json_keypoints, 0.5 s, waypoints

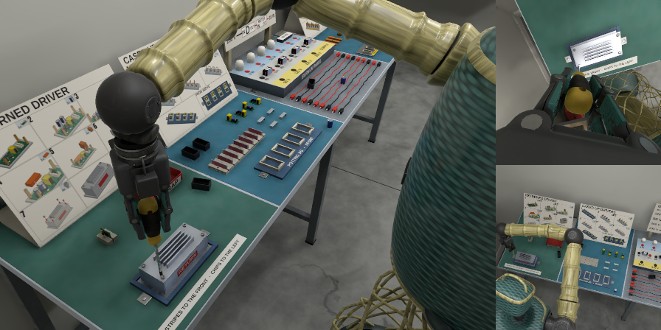R 565 314 223, 0 1 -100, -59 -81 0, 31. Base. Camera 197 647 726, 37 -69 -62, -87 -49 3
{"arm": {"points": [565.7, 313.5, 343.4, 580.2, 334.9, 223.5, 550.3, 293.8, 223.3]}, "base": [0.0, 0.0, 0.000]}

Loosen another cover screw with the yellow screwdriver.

{"arm": {"points": [567.2, 312.0, 343.8, 589.3, 310.3, 223.7, 544.1, 315.1, 223.9]}}
